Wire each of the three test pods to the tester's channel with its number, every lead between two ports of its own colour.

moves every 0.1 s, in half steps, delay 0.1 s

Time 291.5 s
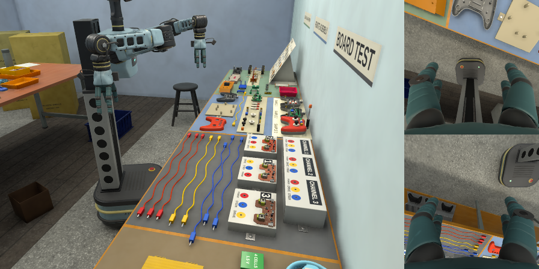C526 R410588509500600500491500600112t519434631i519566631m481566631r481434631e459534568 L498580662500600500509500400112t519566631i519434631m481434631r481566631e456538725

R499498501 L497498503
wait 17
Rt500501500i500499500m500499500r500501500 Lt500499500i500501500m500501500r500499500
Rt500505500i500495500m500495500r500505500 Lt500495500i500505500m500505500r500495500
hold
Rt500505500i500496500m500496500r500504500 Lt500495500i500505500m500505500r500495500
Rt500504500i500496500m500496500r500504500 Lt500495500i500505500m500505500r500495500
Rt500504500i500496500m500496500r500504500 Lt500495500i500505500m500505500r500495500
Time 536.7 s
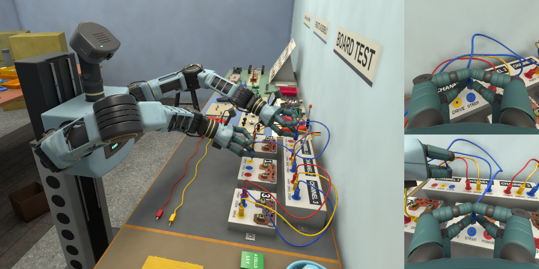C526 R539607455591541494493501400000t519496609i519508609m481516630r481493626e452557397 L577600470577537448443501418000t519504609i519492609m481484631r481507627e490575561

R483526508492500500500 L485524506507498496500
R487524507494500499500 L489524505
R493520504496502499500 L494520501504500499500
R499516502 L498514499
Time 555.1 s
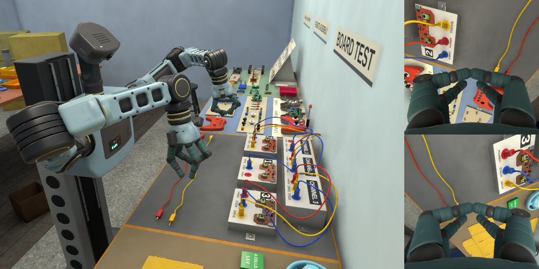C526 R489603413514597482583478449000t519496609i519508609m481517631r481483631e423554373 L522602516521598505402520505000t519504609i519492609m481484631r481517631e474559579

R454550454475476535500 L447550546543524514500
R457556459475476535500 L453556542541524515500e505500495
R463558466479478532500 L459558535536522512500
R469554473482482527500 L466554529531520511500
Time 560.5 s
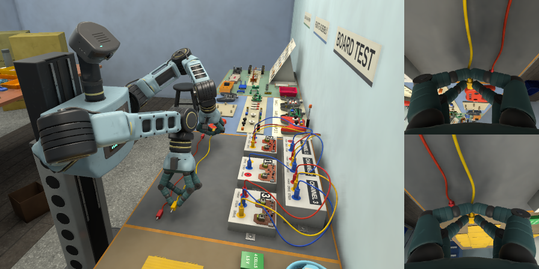C526 R483620412495594466595493469000t519496609i519508609m481511629r481488630e432556376 L511620517512594532403505522000t519504609i519492609m481485631r481508628e479559572

R547420534521526468500e488476511 L560418475464478486500e487488507
R547422534521526466500e490478511 L560420475464478486500
R545424534523526466500e492480510 L560422477463476484500
R545424534523528466500 L560424477463478484500
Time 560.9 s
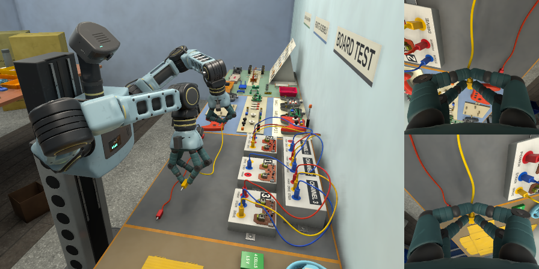C526 R491606418509597478586481453000t519496609i519508609m481511629r481488630e430552378 L521606512516598513401515506000t519504609i519492609m481485631r481508628e477557573

R545422534523528466500 L560424477463478484500
R543424535523528466500 L558424478463478484500
R545424534523526466500 L558424478463478484500
R545430532523526466500 L560430477463478484500
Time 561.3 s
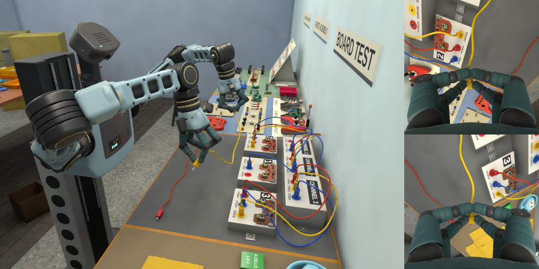C526 R500593425526596488572472436000t519496609i519508609m481511629r481488630e429549380 L532593508524597495403523489000t519504609i519492609m481485631r481508628e477556572

R547436534523526466500 L563436479463476484500
R551448533523526466500 L567448480461476485500
R553458532521526466500e505486519 L571456479461476485500
R553472532519524469500e507488519 L577470477461476485500
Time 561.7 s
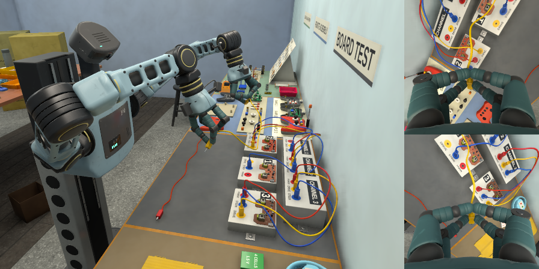C526 R509582431543590495555469422000t519496609i519508609m481511629r481488630e430547383 L544582504534591478408526470000t519504609i519492609m481485631r481508628e478557571

R553482530519522469500 L583480476461476483500
R555492530520522471500 L587492475461476483500e516516488
R557498530520522471500 L591502476461476483500e518520488
R557506531518522471500 L591508476461476483500e520524487
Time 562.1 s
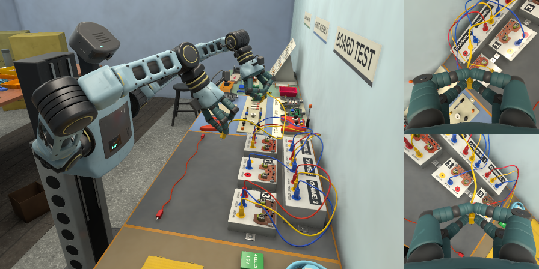C526 R518579435556583497540470413000t519496609i519508609m481511629r481488630e431546385 L557579500544583465415525454000t519504609i519492609m481485631r481508628e480558569

R556510534518522471500 L588512474459476483500e523528486
R552516537519522469500 L579516471459476483500e522528489
R551522541521524468500 L568520467461476483500
R544528547521526466500 L551524465465478484500
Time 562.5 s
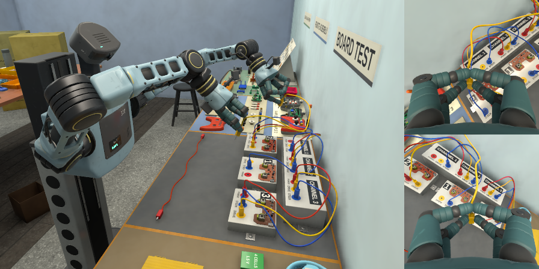C526 R529580442570571497521476405000t519496609i519508609m481511629r481488630e436545391 L574580495558567453426518435000t519504609i519492609m481485631r481508628e484563566

R537534553521526466500 L534528463468480485500
R529542561523526466500 L517532459470482489500
R522550567523526466500 L501534454472484488500
R518558568523526466500 L493542452475486490500
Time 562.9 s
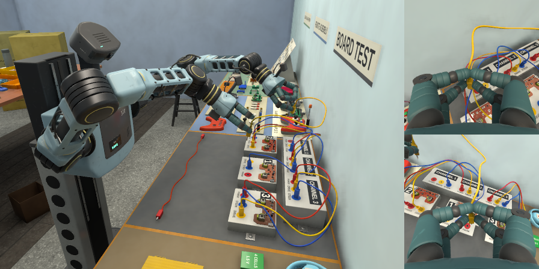C526 R536585450581559494504484401000t519496609i519508609m481511629r481488630e440544397 L581584489567554450435511425000t519504609i519492609m481485631r481508628e485566566

R516566568519524467500 L489548453477486491500
R517574560516518473500e553526574 L492554457482490494500
R514580548512512481500 L495556464486494495500
R509570531 L498550474
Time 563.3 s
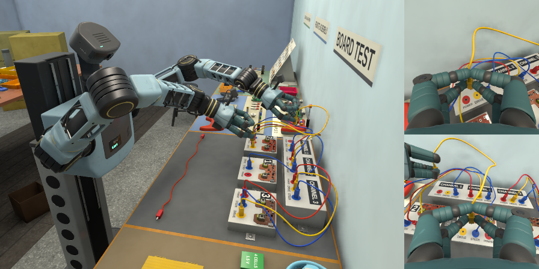C526 R540596461589544487487497401000t519496609i519508609m481511629r481488630e449546409 L580592481574543449442504419000t519504609i519492609m481485631r481508628e486566565

R506554517 L498538484
R501530506 L498520490e506506490
L497508497e502498493
R498502499
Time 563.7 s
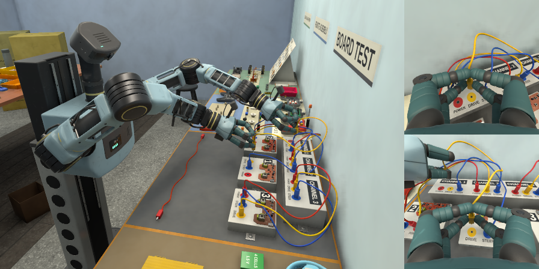C526 R542606466590540486485500401000t519496609i519508609m481511629r481488630e454551415 L580599478575541448443502418000t519504609i519492609m481485631r481508628e488569563

hold
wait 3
R497498497 L495496497
hold
R497498497500502500500
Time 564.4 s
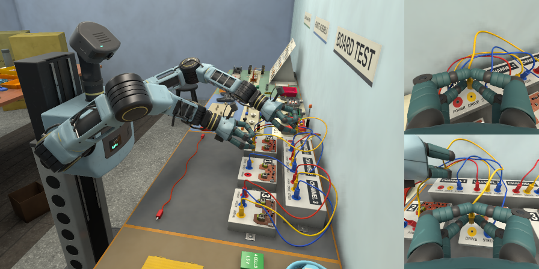C526 R542606466590541486485500401000t519496609i519508609m481511629r481488630e454551415 L580599478575541449443502418000t519504609i519492609m481485631r481508628e488568563

hold
hold
hold
R494506499 L494506501502498500500
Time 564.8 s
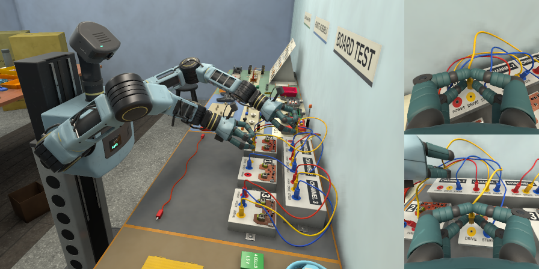C526 R542606465590541485484500401000t519496609i519508609m481511629r481488630e454551415 L580599478575541449443502418000t519504609i519492609m481485631r481508628e488568563

R490514500 L490514502
R484522502500500498500 L487522505504498499500
R482526502 L485526506506498499500
R486524501 L489524505
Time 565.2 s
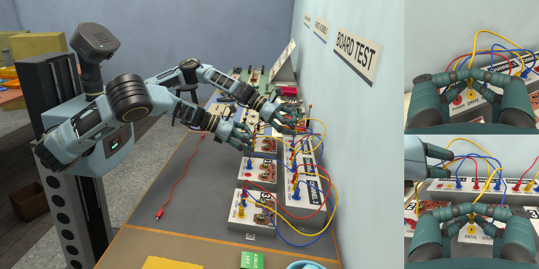C526 R540609466590540485484500401000t519496609i519508609m481511629r481488630e455552415 L579602479576541450444503417000t519504609i519492609m481485631r481508628e488570564

R492520502498500500500 L492520502
R498518500 L498514499
R502514500 L500512498
R501512498 L501512496
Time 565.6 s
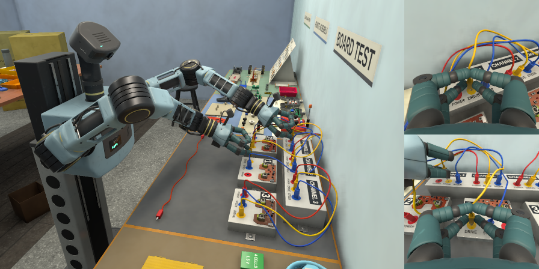C526 R539613466590540485484499401000t519496609i519508609m481511629r481488630e456553416 L578605479576542451444505417000t519504609i519492609m481485631r481508628e488571565

R501512498 L501514496
R501512498 L501512496
R501512498 L500512498
hold
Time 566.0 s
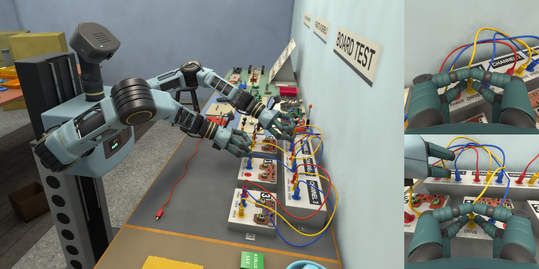C526 R540615466590540485484499401000t519496609i519508609m481511629r481488630e457555416 L579607479576542451444505417000t519504609i519492609m481485631r481508628e489572564

R500506498
hold
hold
R500504498 L500506498
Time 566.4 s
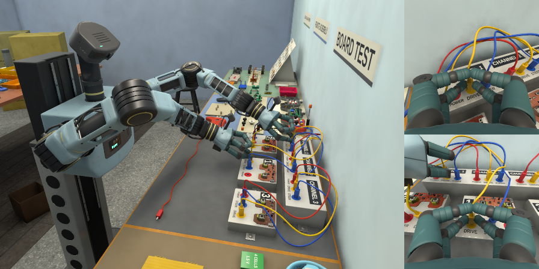C526 R540616466590540485484499401000t519496609i519508609m481511629r481488630e457555416 L579608479576542451444505417000t519504609i519492609m481485631r481508628e489573564

R500508498 L500508498
L500510498
hold
hold
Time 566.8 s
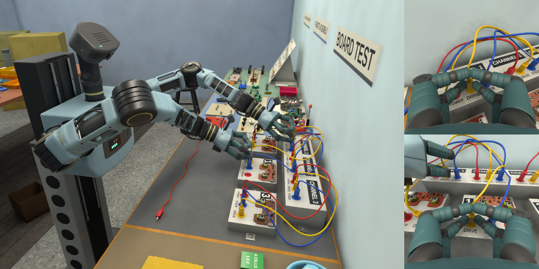C526 R540617466590540485484499401000t519496609i519508609m481511629r481488630e457555416 L579609479576542451444505417000t519504609i519492609m481485631r481507628e489574564

hold
Rm500505500r500496500
Rm500508499r500494500
Rm500507499r500492500
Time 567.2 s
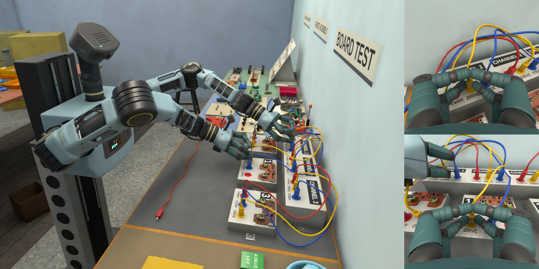C526 R540617466590540485484499401000t519496609i519508609m481512629r481488630e457556416 L579609479576542451444505417000t519504609i519492609m481485631r481507628e489574564

Rm500505500r500495500
Rm500500501r500500501
Rm500498502r500503501
Rm500497502
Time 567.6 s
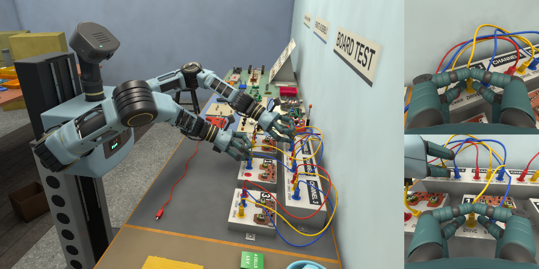C526 R540617466590540485484499401000t519496609i519508609m481519629r481481630e457556417 L579609478576542451444505417000t519504609i519492609m481485631r481507628e489574564

hold
hold
Lm500495500r500508500
R500500498 Lm500492500r500506499
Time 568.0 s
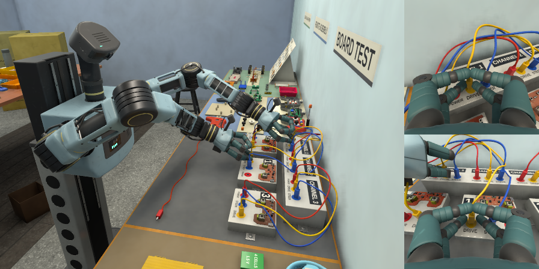C526 R540617466590540485484499401000t519496609i519508609m481516631r481484631e457556417 L579609478576542451444505417000t519504609i519492609m481484631r481508628e489574564

Lm500491500r500506499
Lm500495500r500509500
Lm500501500r500507502
Lm500504500r500504503
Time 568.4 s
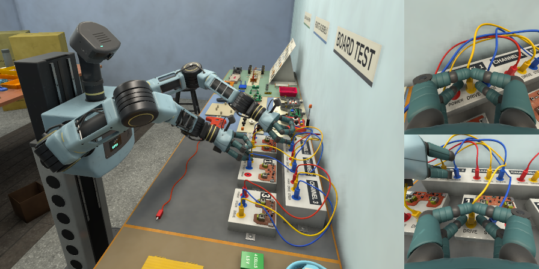C526 R540617465590540485484499401000t519496609i519508609m481516631r481484631e457556416 L579610478576542451444505417000t519504609i519492609m481477631r481517628e489574564

Lm500505500
Lr500500502
hold
Lr500500501
hold
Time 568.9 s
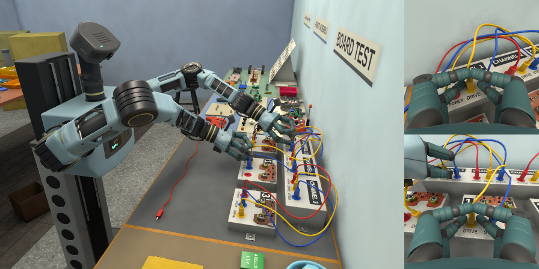C526 R540617465590540485484499401000t519496609i519508609m481516631r481484631e457556416 L579610478576542451444505417000t519504609i519492609m481482631r481519631e489574564

hold
R498488500 L500488500
R500480500 L500478500
R500472500 L500472500
R500472500 L500472500
R500480500 L500480500
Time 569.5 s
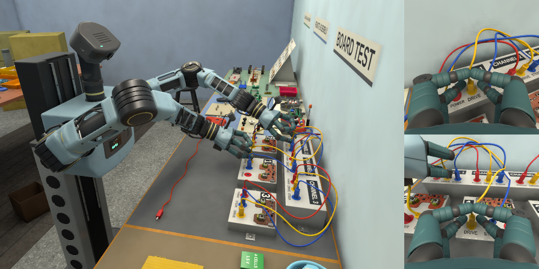C526 R541614466590540485484499401000t519496609i519508609m481516631r481484631e456554416 L580607479576542451444505417000t519504609i519492609m481482631r481519631e489572564

hold
hold
R498498499
L498498499
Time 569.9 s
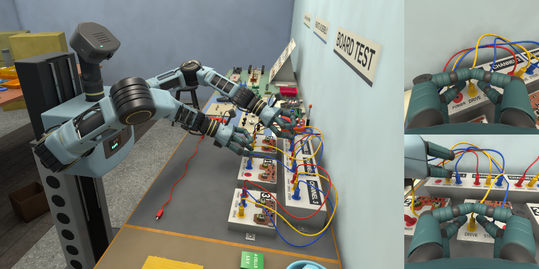C526 R541612466590540485484499401000t519496609i519508609m481516631r481484631e456554416 L580605479576542451444505417000t519504609i519492609m481482631r481519631e488571564

hold
hold
hold
hold
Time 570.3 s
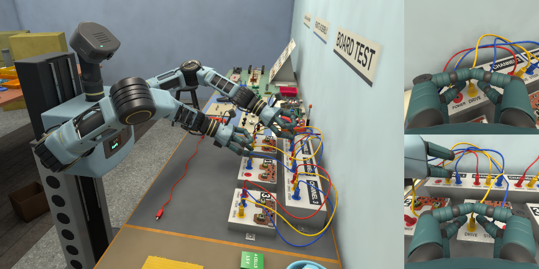C526 R541612466590540485484499401000t519496609i519508609m481516631r481484631e456554416 L580605479576542451444505417000t519504609i519492609m481482631r481519631e488571564

hold
Lm500504500r500495500
Lm500509499r500490499
Lm500509499r500490499
Lm500510499r500490498
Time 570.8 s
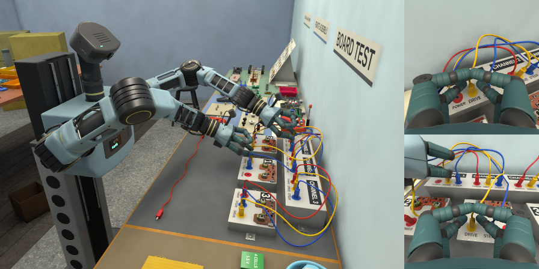C526 R541612466590540485484499401000t519496609i519508609m481516631r481484631e456554416 L580605479576542451444505417000t519504609i519492609m481485631r481515631e488571564

Lm500507499
Lm500508498r500492498
Lm500511496r500489496
Lm500512495r500488496
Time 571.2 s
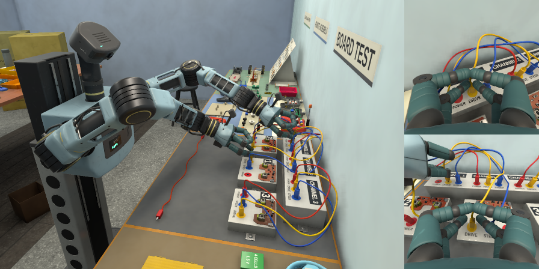C526 R541612466590540485484499401000t519496609i519508609m481516631r481484631e456554416 L580605479576542451444505417000t519504609i519492609m481491631r481509631e488571564

Lm500513494r500487495
Lm500514493r500486493
Lm500515493r500485493
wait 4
L500500498
hold
hold
L498502499
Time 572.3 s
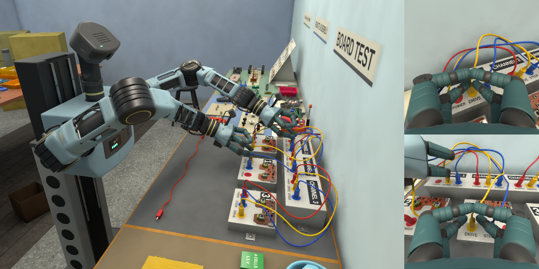C526 R541612466590540485484499401000t519496609i519508609m481516631r481484631e456554416 L580605479576542451444505417000t519504609i519492609m481491631r481508631e488571563

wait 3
Rm500490498r500510499
hold
Rm500490498r500510498
Rm500494499r500505499
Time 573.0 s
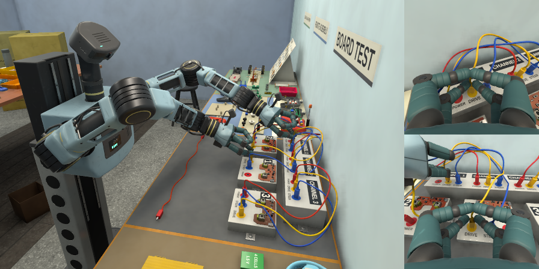C526 R541612466590540485484499401000t519496609i519508609m481509630r481491630e456554416 L580605479576542451444505417000t519504609i519492609m481491631r481508631e488571564

Rm500491498r500509497
Rm500490497r500512496
Rm500489496r500513495
Rm500487495r500514493
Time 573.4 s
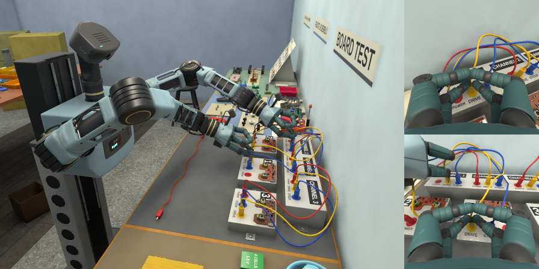C526 R541612466590540485484499401000t519496609i519508609m481508631r481491631e456554416 L580605479576542451444505417000t519504609i519492609m481491631r481508631e488571563

Rm500485493r500515493
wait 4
R500500500
hold
hold
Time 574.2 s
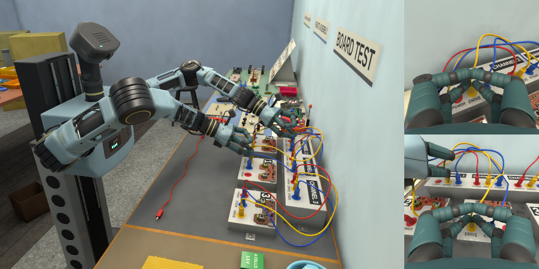C526 R541612466590540485484499401000t519496609i519508609m481508631r481492631e456554416 L580605479576542451444505417000t519504609i519492609m481491631r481508631e489571563

hold
R498506499e499500504 L500506498
R498510499 L500510498
R500516498 L500516498e502502493
R501522498 L501522498
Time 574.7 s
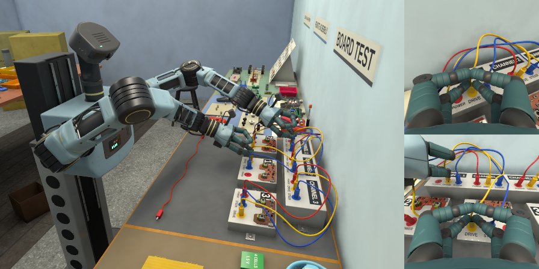C526 R540612466590540485484499401000t519496609i519508609m481508631r481492631e456554416 L580605479577542451444505417000t519504609i519492609m481491631r481508631e489572563

R503528497 L503528497
R506530499m500495497r500505497 L505532497m500506498r500495498
R508528498m500493496r500507496 L507526496m500509496r500492496
R510524498m500489494r500509495 L509524496m500513494r500489494
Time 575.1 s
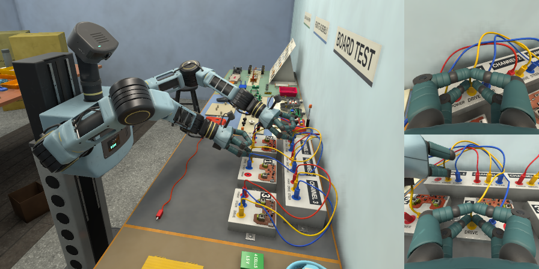C526 R540614466591539485484499401000t519496609i519508609m481509630r481492630e457555417 L579607479577541451444505417000t519504609i519492609m481490631r481508630e489572563

Rm500486493r500512494 L511524495m500515493r500487493
R510522498m500487494r500514493 Lr500486493
R510520498m500488495r500513494 L509522496m500515493
R508516498 L507518496
R506510499 L506512499
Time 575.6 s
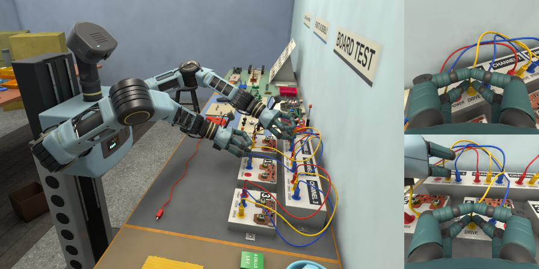C526 R540614466591539485484499401000t519496609i519508609m481509629r481492629e457555417 L579607478577541451444505417000t519504609i519492609m481490630r481507629e489572562

R502504500 L504506499
R501502498 L502504500
hold
hold
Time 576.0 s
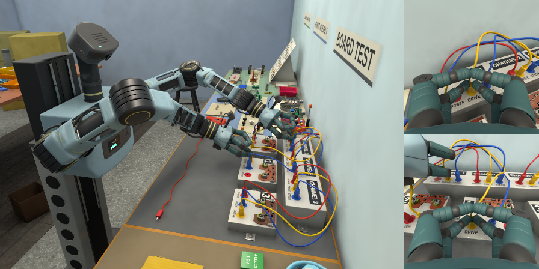C526 R540614466590540485484499401000t519496609i519508609m481509629r481492629e457555417 L580607479576542451444505417000t519504609i519492609m481491630r481508629e489572563

Rm500493499r500505499
Rm500492499r500508499
Rm500492500
Rm500491498r500510498 Lm500493500r500507500
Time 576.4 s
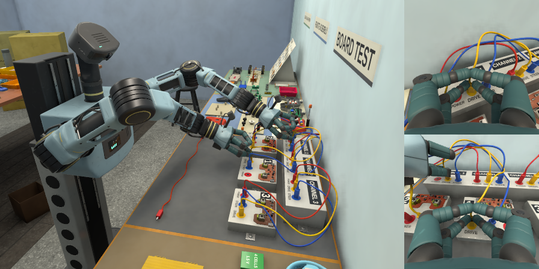C526 R540614466590540485484499401000t519496609i519508609m481509631r481492631e457555417 L580607479576542451444505417000t519504609i519492609m481491630r481508630e489572563

Rm500488496r500512495 Lm500493499r500506499
Rm500485493r500514493 Lr500506499
Lm500494498r500506498
Lm500496500r500508499
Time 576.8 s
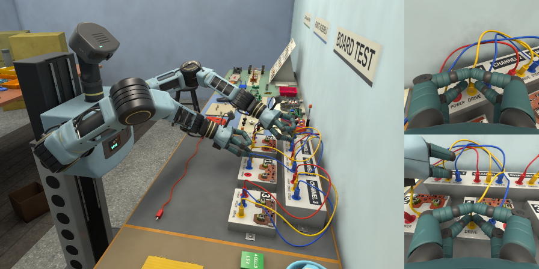C526 R540614466590540485484499401000t519496609i519508609m481508631r481492631e456554417 L580607479576542451444505417000t519504609i519492609m481484629r481514629e489572563

Lm500499501r500504501
Lr500501502
Lm500501502r500498502
Lm500501501r500498502
hold
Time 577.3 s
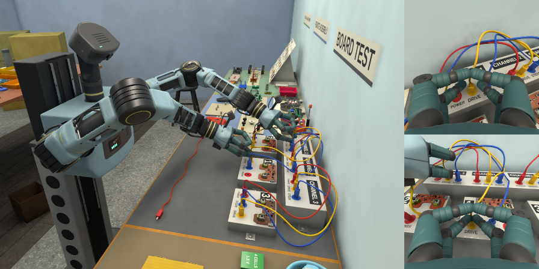C526 R540614466590540485484499401000t519496609i519508609m481508631r481492631e456554417 L580607479576542451444505417000t519504609i519492609m481483631r481517631e489572563

hold
hold
hold
L502500500
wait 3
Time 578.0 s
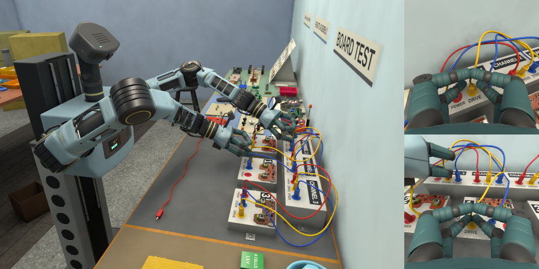C526 R540614466590540485484499401000t519496609i519508609m481508631r481492631e456554417 L580607479576542451444505417000t519504609i519492609m481483631r481517631e489572563

Rm500506500r500493500
Rm500507499r500493499
hold
Rm500506499r500494499
Rm500506500r500493500
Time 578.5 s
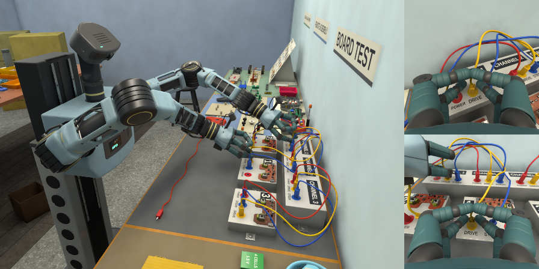C526 R541615466590540485484499401000t519496609i519508609m481515630r481486630e457555417 L581608479576542451444505417000t519504609i519492609m481483631r481517631e489572563

Rm500503501r500497501
Rm500500501
Rr500501501 L498500499
hold
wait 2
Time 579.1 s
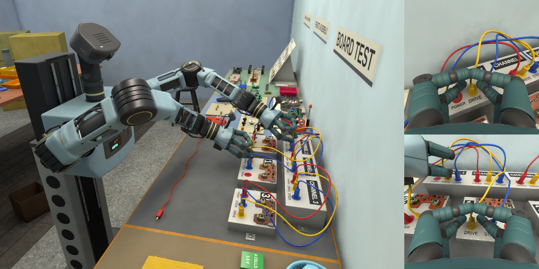C526 R541615466590540485484499401000t519496609i519508609m481517631r481483631e457555417 L580607479576542451444505417000t519504609i519492609m481483631r481517631e489572563

hold
R488492501 L487492505
R476484502 L478482511
R461472499499496502500 L464470521504502501500
R453462495496494507500 L457464527509506504500
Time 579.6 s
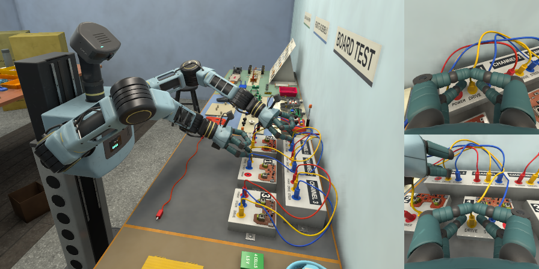C526 R537613466590540486485499401000t519496609i519508609m481517631r481483631e455553416 L578605480576542451444505417000t519504609i519492609m481483631r481517631e487571566

R453456485491490513500 L453462528516510506500
R457452477488486517500e455458457 L453464526520512507500
R457448467485480524500 L453464528525516508500
R456442461482478529500 L449462529528518512500
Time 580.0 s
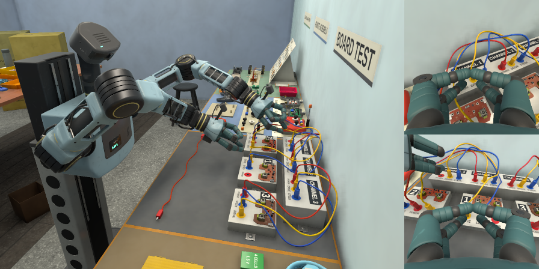C526 R530605463587548490493491401000t519496609i519508609m481517631r481483631e448546408 L570599485572550451439511422000t519504609i519492609m481483631r481517631e482565572

R454440456479474532500 L448458531532520513500
R454440456477474534500 L443458530534522512500
R454444454477472534500 L444462532534522512500
R454450454478472536500 L444468532534522514500e482480509
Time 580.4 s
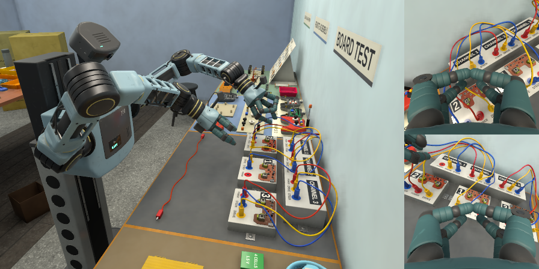C526 R522595456578563495511479403000t519496609i519508609m481517631r481483631e437541397 L561593491562563454429521433000t519504609i519492609m481483631r481517631e478562576

R451460452478472536500 L442476534534522514500
R449470451478472536500 L441480535536524514500
R446482447477472534500 L437490538537524516500
R446494445477472534500 L434500541539524515500
